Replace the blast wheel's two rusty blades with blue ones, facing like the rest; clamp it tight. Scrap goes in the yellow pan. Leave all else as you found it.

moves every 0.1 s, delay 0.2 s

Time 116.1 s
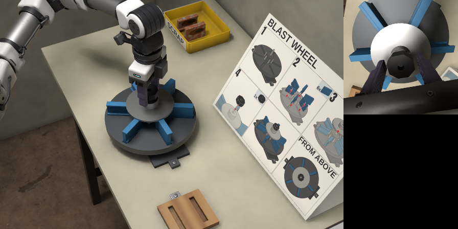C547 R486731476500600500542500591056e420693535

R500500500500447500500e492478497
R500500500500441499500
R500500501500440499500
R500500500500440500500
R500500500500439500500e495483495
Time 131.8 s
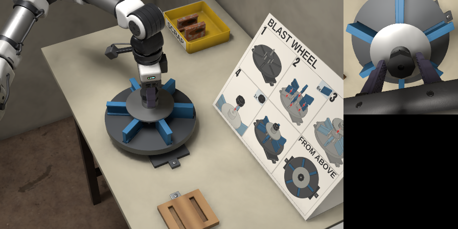C547 R486731476500600500463500593055e417682533

R500500500500440500500e498496499
R501500500500440499500e500503501
R500500501500439499500e499498499
R500500500500440499500e501503501
R500500500500440500500e499497499
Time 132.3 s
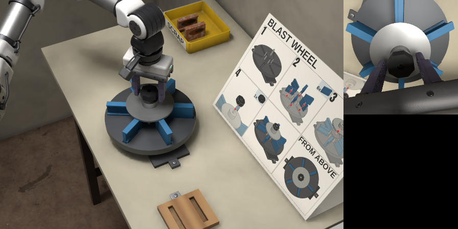C547 R486731476500600500403500525055e416679533

R500500499500440500500e501501500
R500500500500439500500e499498499
R500500500500440499500e501503501
R500500501501440500500e499498500
R500500500500440500500e501502501
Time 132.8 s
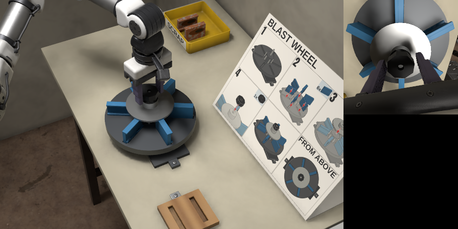C547 R486731476500600500430500429055e416679533

R500500500500439500500e499497499
R500500500500440499500e499502501
R500500500501440499500e499497499
R500500500501440500500e501503501
R500500500500439500500e501503501
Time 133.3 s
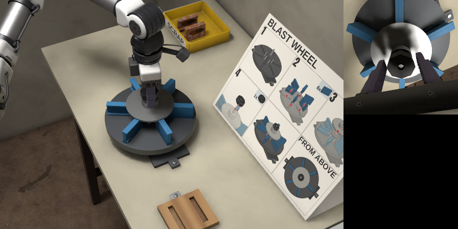C547 R486731476500600500526500403055e415679533

R500500500500440500500e501504501
R500500500500440500500e500500500
R500500500501440500500e501500500
R500500500501439500500
R500500500500450499476
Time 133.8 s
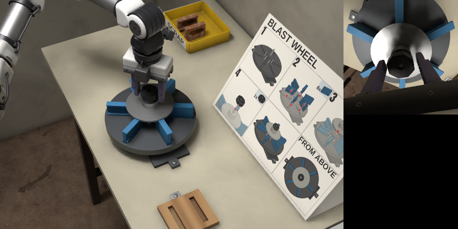C547 R486731476500600500597500474055e416680533

R500500500500468499500e495489497
R500500500500486500500
hold
R500500500500499500500
hold
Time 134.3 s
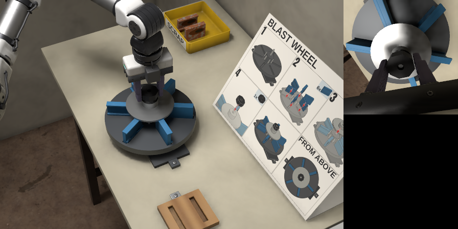C547 R486731476500600500594500534045e414676532

hold
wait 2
R500500500500523500500
R500500500500547500500
R500500500500560500500
R500500500500560501500e510526506
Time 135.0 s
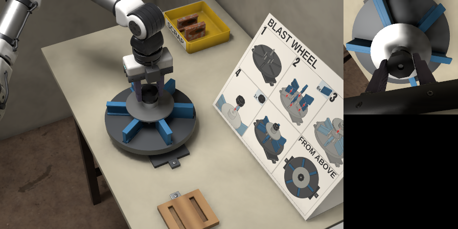C547 R486731476500600500599500516044e415679533

R500500500500560501500
R500500500500560501500
R500500500500560501500e502505501
R500500500500560501500
R500500500500561501500e499495499
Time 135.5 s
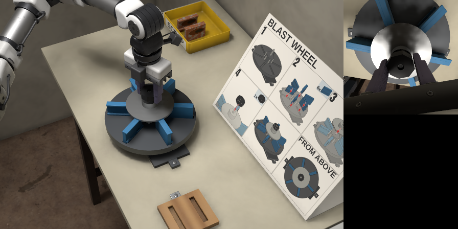C547 R486732476501600500571500430044e418688535

R500500500500561501500
R500500500500560501500e500496499
R500500500501560501500e501498499
R500500500500560501500e502500499
R500500500500561500500e501500499
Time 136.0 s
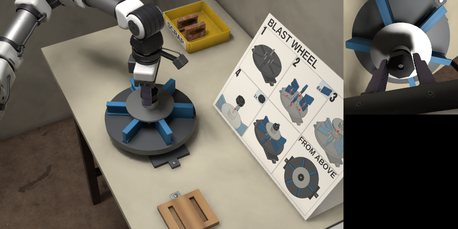C547 R486732476500600500465500406044e418688535

R500500500500561500500e500500500
R500500500500560500500e499495499
R500500500500560500500
R500500500500560501500e500497499
R500500500500561501500e501501500
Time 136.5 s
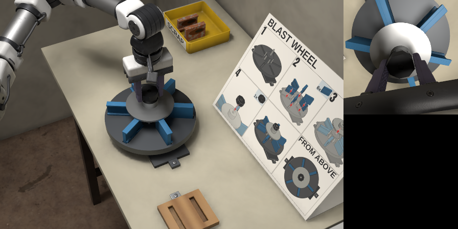C547 R486732476500600500401500483044e419689535

R500500500500561501500e500497499
R500500500500561501500e501500500
R500500500500560501500e501501500
R500500500500560501500e501498499
R500500500500560501500
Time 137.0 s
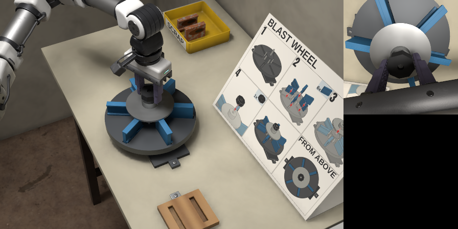C547 R486732476501600500428501570044e418689535

R500500500501560501500e500496499
R500500500501557500500e501499499
R500500500501541500500
R500500500501523500500
R500500500501509500500
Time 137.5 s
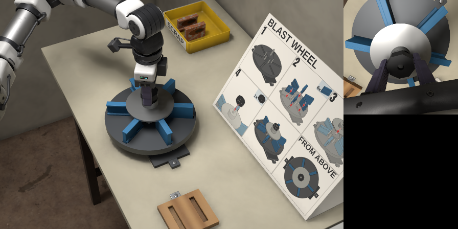C547 R486732476500600499522500597044e419689535

hold
hold
R500500500501500500511
hold
hold
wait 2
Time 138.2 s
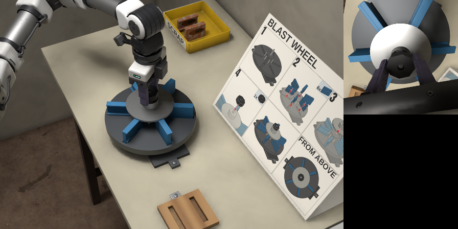C547 R486732476500600500542500591044e419691535

hold
R500500500500496500500
R500500500500477500500
R500500500500456500500
R500500500500443500500e492477496
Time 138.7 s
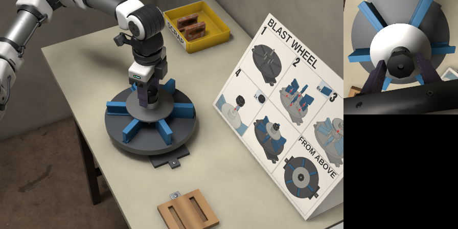C547 R486732476500600500541500591055e419691535

R500500500500440499500
R500500500500439499500
R500500500500439500500e496490498
R500500501500440500500e498494498
R500500500500440500500e501503501
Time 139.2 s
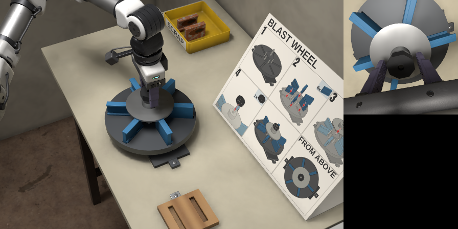C547 R486732476500600500444500583055e416679533

R500499500500440499500e499498499
R500499500500440499500e501503501
R500500500500440500500e499497499
R500501500500440500500e501503501
R500500500500439500500e499498499
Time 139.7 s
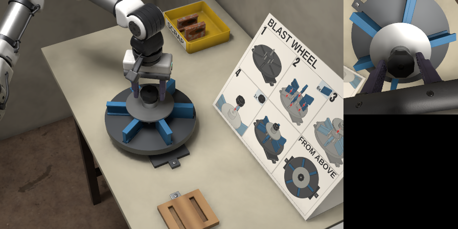C547 R486732476500600500400500504055e415679533

R500500500500439499500e500503501
R500500500501440499500e499497499
R500500500500440500500e501503501
R500500500500440500500e500497499
R500500500500440500500e501502501
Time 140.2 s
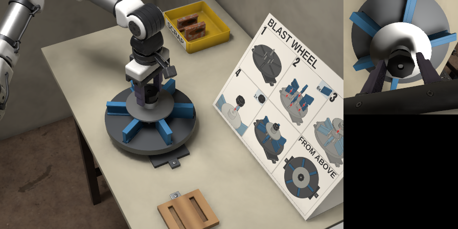C547 R486732476500600500455500411055e415679533

R500500500501440500500e499497499
R500500500500439499500e501503500
R500500500501439499500e499497499
R500500500500442500476e501503501
R500500500500457500500e501503501
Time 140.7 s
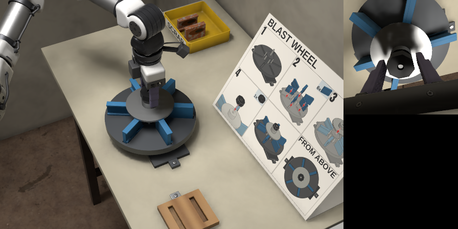C547 R486732476500600500546500411055e415679533

R500500500500473500500
R500500500500487500500
hold
hold
hold
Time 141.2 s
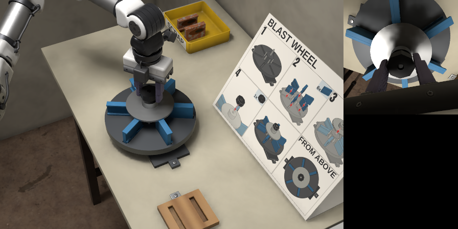C547 R486732476500600500591500458044e415679533

hold
R500500500500524500500
R500500500500547500500
R500500500500560500500
R500500500500560500500e509525505
R500500500500560500500e506514502
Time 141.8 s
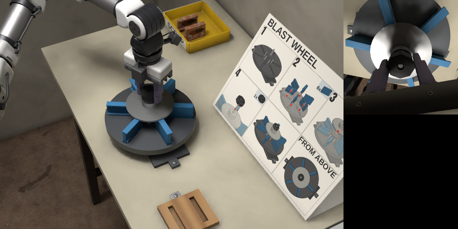C547 R486732476500600500574500433044e416682534

R500500500500560501500e503505500
R500500500500560501500e501502500
R500500500500560501500e500499500
R500500500500561501500
R500500500500561501500e500497499
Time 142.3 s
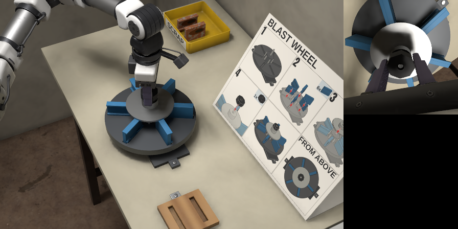C547 R486732476501600500470500405044e418689535

R500500500500560501500
R500500500500560501500e500496499
R500500500500561501500e501498499
R500500500501561501500e502499499
R500500500501560501500e501498499
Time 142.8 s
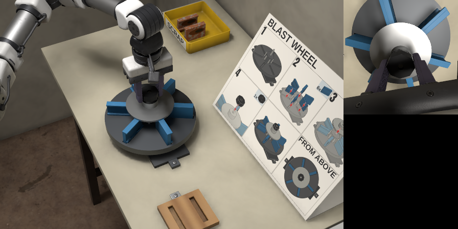C547 R486732476501600500405501468044e419690535

R500500500501558501500e502499499
R500500500501550501500e499492498
R500500500501542501500e500495499
R500500500501537501500
R500500500501536501500e505506500
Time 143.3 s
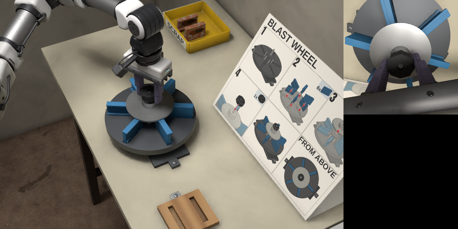C547 R486732476501600499421501562044e418689535

R500500500501535501500e501495498
R500500500501534501500e499494499
R500500500501527501500
R500500500501520501500
R500500500500515500500
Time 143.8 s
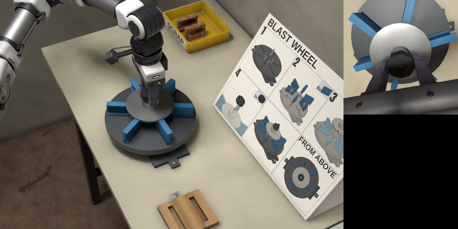C547 R486732476501600499469501595044e418688535

R500500500500515500500
R500500500500515500500
R500500500500515500500
R500500500500514500500
R500500500500496500500
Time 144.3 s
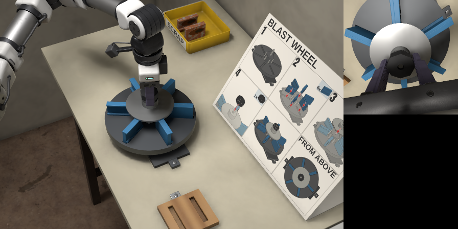C547 R486732476500600500496500600044e419691535

hold
hold
hold
hold
R500500500500498500514
R500499500500498500540
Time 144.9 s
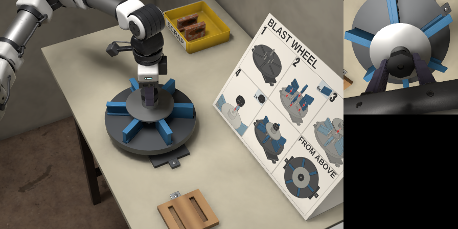C547 R486732476500600500496500600044e419691535

R500493500500498500540
R500483500500498500540
R500465500501498500540
R500444500501498499540
R499433500501499499540
R499442498499500500540
R501463500499500501540
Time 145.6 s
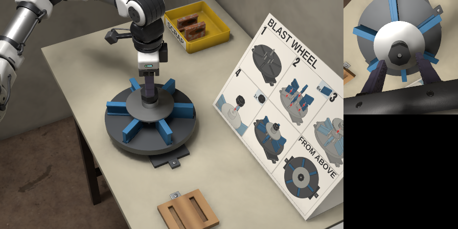C547 R486718476501600501495499600061e420686533

R500475500500500501527
R499487500500500500500
hold
hold
hold
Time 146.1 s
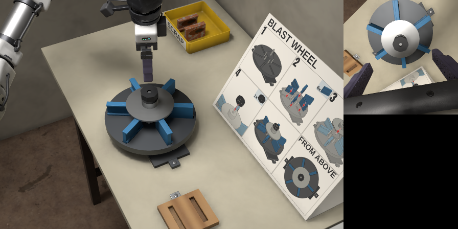C547 R486703476500600500495500600110e421677530

hold
hold
hold
hold
hold
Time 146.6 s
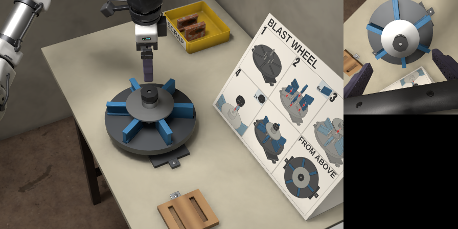C547 R486703476500600500495500600110e421677530

hold
hold
hold
hold
hold
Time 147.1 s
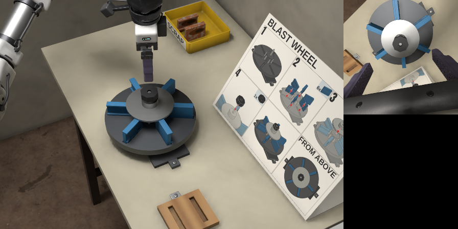C547 R486703476500600500495500600110e421677530

done
